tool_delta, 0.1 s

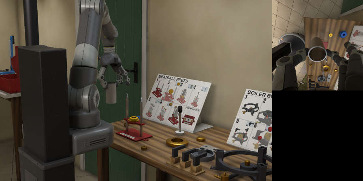R -135 385 1948, 3 100 3, 75 -5 65, 50, tips 0 -39 175, 30 94 176, 0 34 178, -30 94 176. Base. Camera 654, 0 21 98, 100 0 0

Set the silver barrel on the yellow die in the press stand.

R467515447500500501485t500533489i500500500m500453479r500500500 B500500500
